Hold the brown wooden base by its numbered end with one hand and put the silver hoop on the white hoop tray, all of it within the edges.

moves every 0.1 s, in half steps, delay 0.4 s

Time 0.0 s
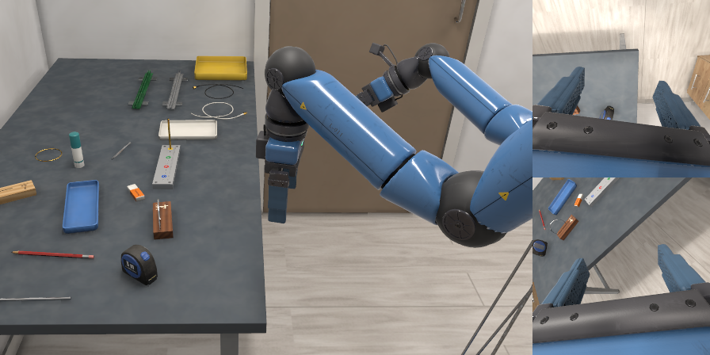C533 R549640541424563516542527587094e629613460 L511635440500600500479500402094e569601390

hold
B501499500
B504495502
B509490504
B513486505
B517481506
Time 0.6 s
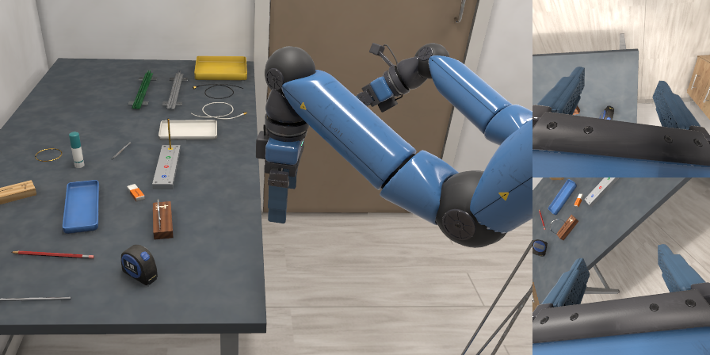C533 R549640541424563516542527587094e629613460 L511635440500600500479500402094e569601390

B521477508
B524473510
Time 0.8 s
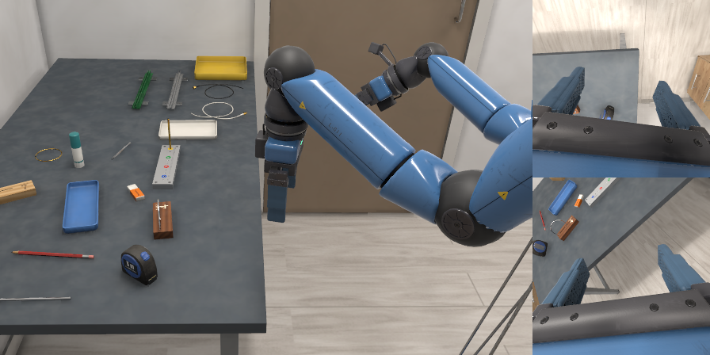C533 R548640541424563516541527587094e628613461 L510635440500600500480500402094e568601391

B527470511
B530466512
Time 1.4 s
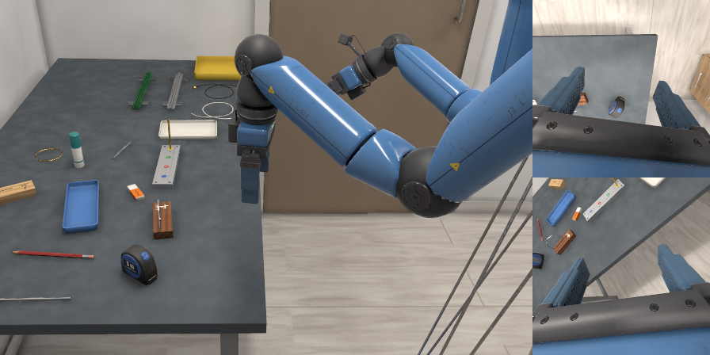C533 R531640557424563513538527589094e616613478 L498635454500600500484500401094e559601406

B539458515
B539458515
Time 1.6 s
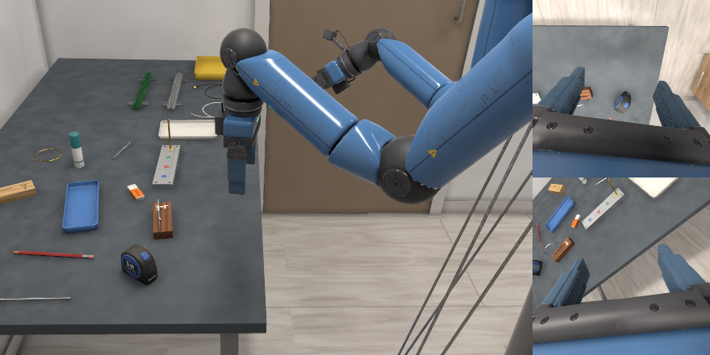C533 R522640564423563511536527589094e609613487 L492635461500600500486500401094e554601414

B538458515
B537459515
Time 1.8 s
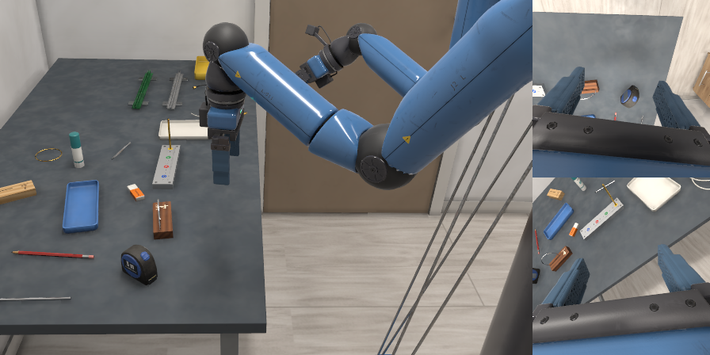C533 R513640573423563510534527590094e602613497 L484635469500600500488500401094e547601422

B536460514
B535462514
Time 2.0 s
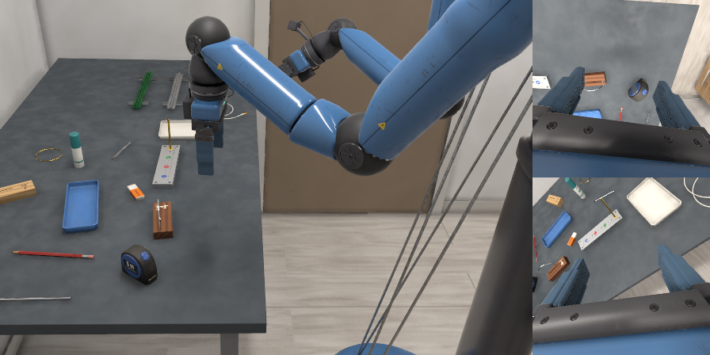C533 R502640581423563508532527591094e593613507 L476635476500600500490500400094e540601431

B532464513
B529467512
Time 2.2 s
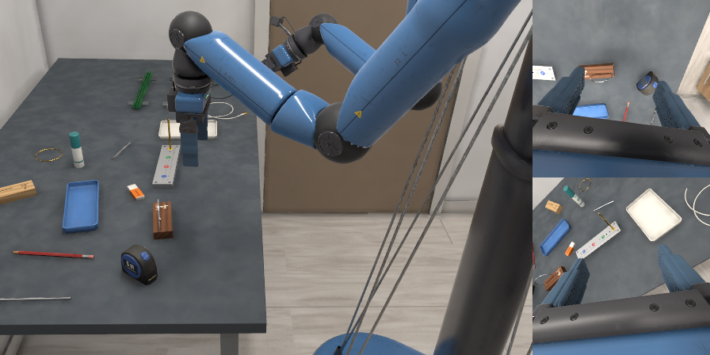C533 R492641589423563506529527592094e584613517 L468635484500600500493500400094e534601440

B527470510
B524474509
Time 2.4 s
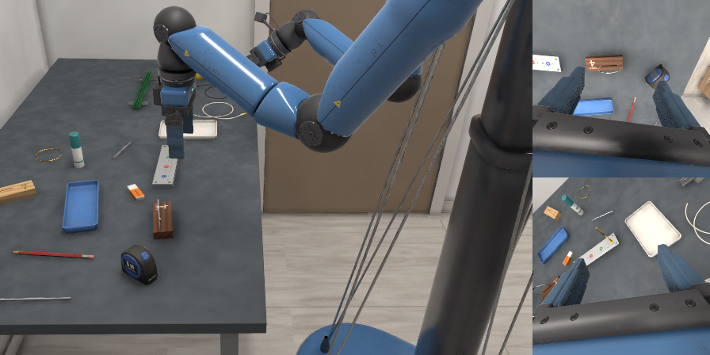C533 R482641596423563504527527592094e576613527 L460635490500600500495500400094e527601448

B520478508
B516482507
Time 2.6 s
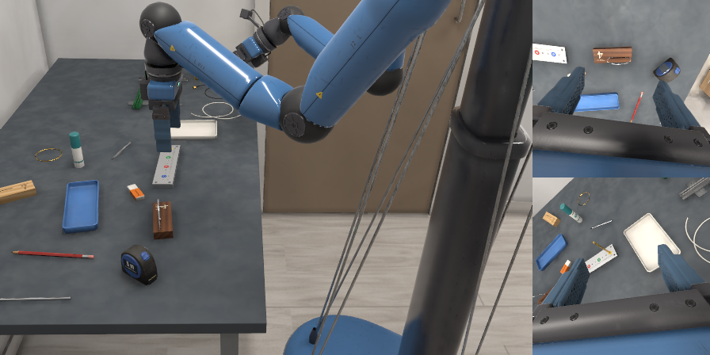C533 R473641602423563503526527593094e568613535 L453635496500600500497500400094e521601456

B512486505
B508491503
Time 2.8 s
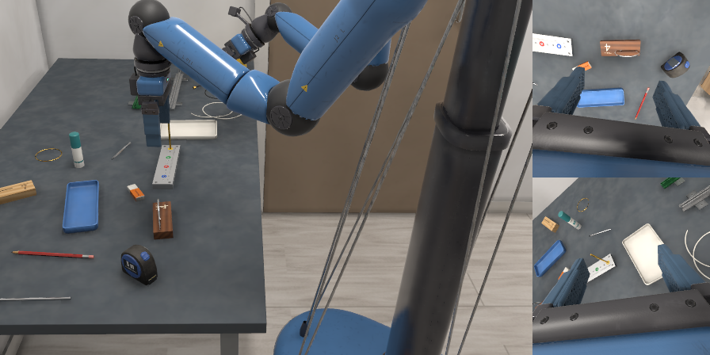C533 R465641607423563502524527593094e561613542 L448635501500600500498500400094e515601462

B504496501
hold
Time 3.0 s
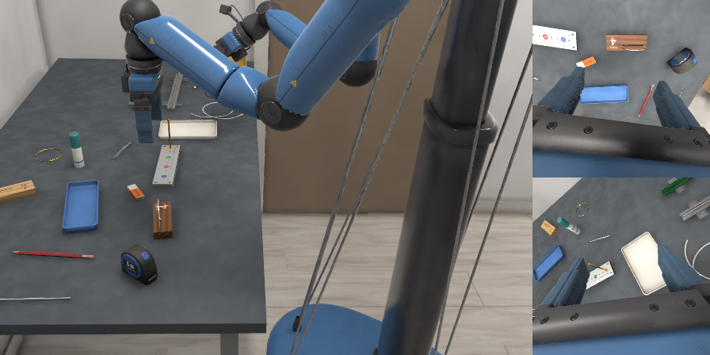C533 R460641611423564501523527593094e556613547 L443635504500600500499500400094e511601466

L503498497
hold
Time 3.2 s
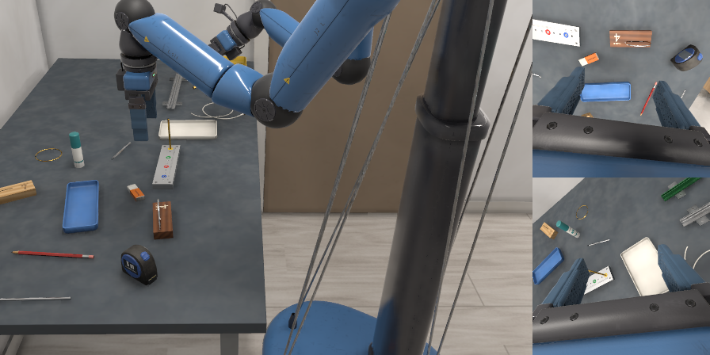C533 R457641613423564500522527594094e553613550 L441635506500600500500500400094e508601469

hold
hold
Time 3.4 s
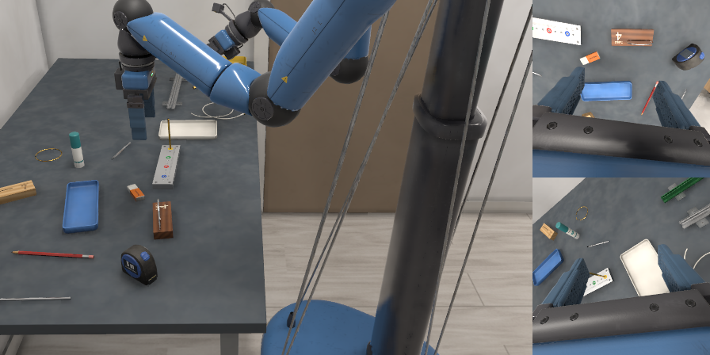C533 R456641613423563500522527594094e551613551 L440635507500600500500500400094e507601470

R493504492506494500460 L499502503500498500470
R487506477513486499460 L501504502500494500500
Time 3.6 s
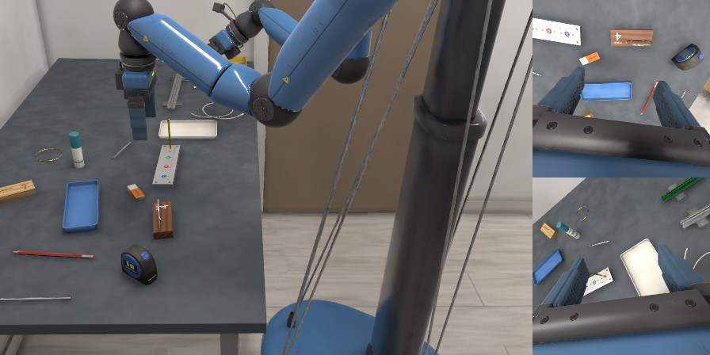C533 R456640613423563500522527594094e552613551 L441635506500600500500500400094e508601470

R483508464519478499460 L502508499500488500500
R481510458524474497500 L502512499498484501500
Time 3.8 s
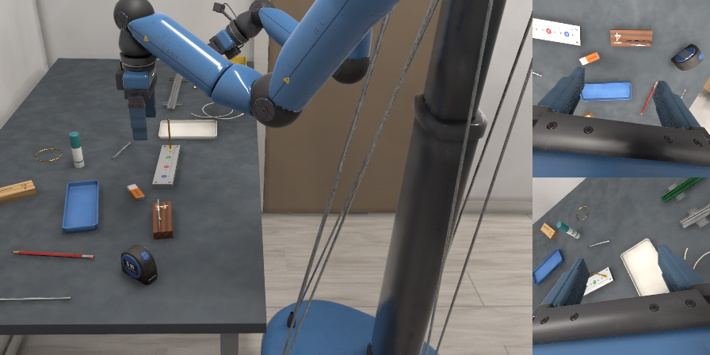C533 R456640613423563500522527594094e552613551 L441635506500600500500500400094e508601470

R481512454525472498500 L503514501498482501500
R483514453525472498460 L502516504500480500500
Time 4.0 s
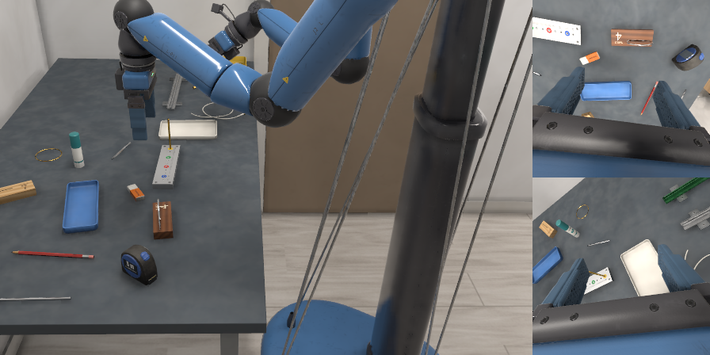C533 R455641611423564500519524595094e552613551 L441635507500600500502500400094e508601470

R486514454525472498460 L502516504501480502500
R487512453526472500467 L501516502499480503500
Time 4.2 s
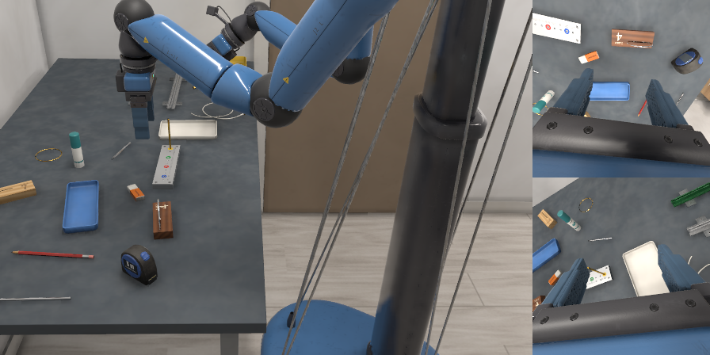C533 R453642607423564498510516598091e552613550 L441636506500600500507500400066e508601470

R493514451526472500500 L501516502498480501500
R494514448524472501500 L503514501500480500500
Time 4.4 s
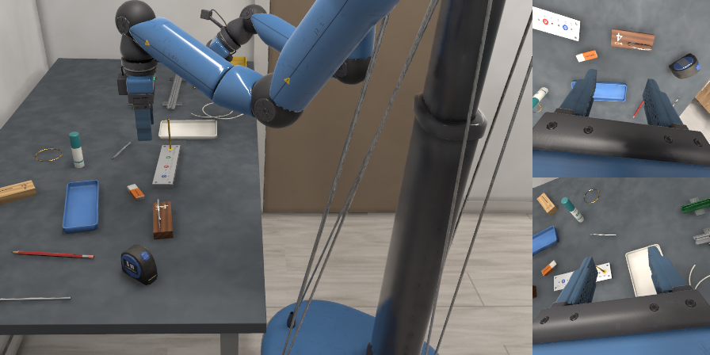C533 R451644602424565496500506600063e554613550 L441638507500600499514499401064e508601470

R497512450524472501500 L503514501500480500500
R499512451527472502500 L502514504498480501500
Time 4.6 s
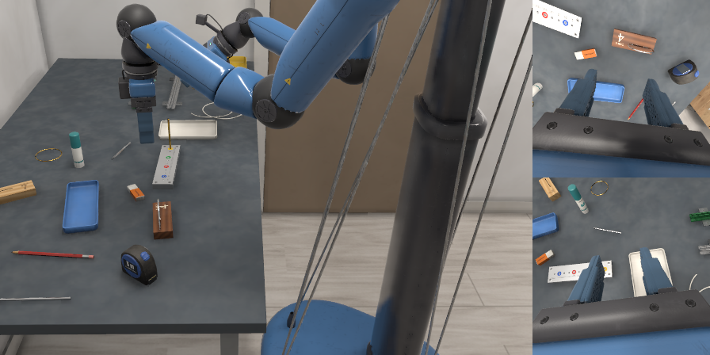C533 R449645597425566494489496599043e555613550 L441640507499600499522499402064e509602470

R501514450527472502500 L502514504499480503500
R503514449525472503500 L502516504501480502500
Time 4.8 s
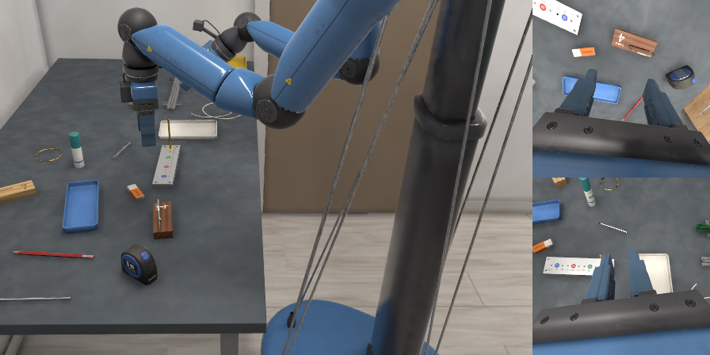C533 R449647591426566493478486597022e557612549 L441642507499600498530498404064e509602470

R506514450525472503500 L502516504500482500500
R506514452525472503500 L502514504498482501500
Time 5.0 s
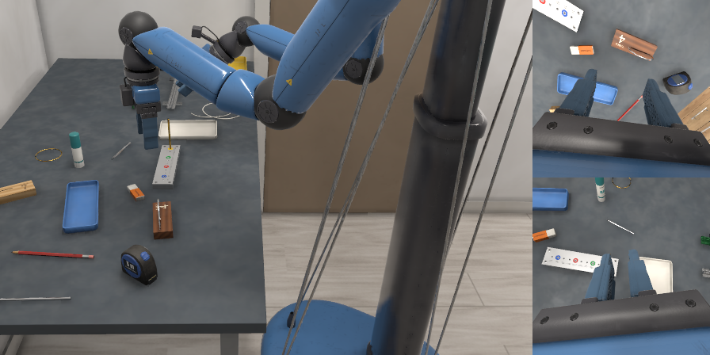C533 R448648585426567492468476592022e559612548 L442644507500600498537498407064e510602470

R508514451525472503500 L501514502498480501500
R510514451525472503500 L503516501500480500500
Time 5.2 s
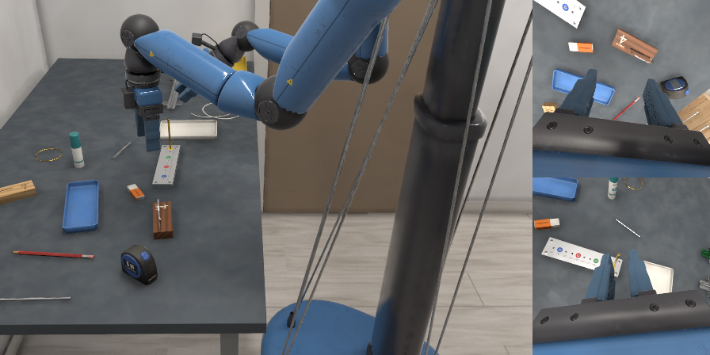C533 R449650580426567491459466585022e562612548 L442645508499600497544498410064e510602470

R510514451525474503500 L501514502501480502500
R513514452526472505500 L503514501499480503500
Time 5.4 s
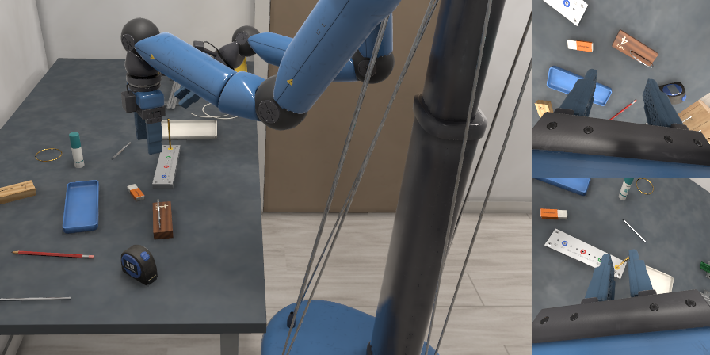C533 R449652574427567489450458576022e565611548 L442647508499600497551498414064e510602470

R515512453526472505500 L503516503498480501500
R515514453526472505500 L502516504500480500500
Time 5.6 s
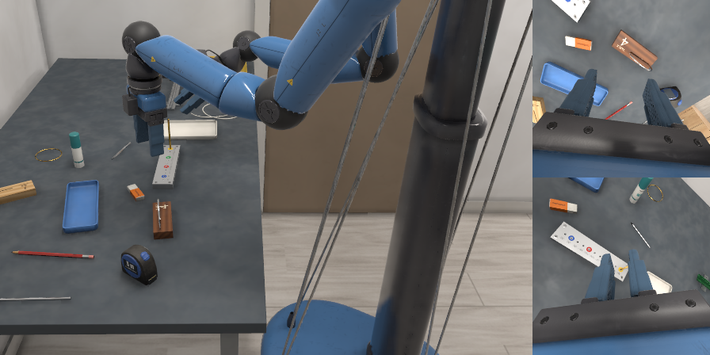C533 R450653569427567488443450565022e568610548 L442649509499600496557498418064e510602470

R513514454524472505500 L501514502500480500500
R514514455524472505500 L501514502498480501500
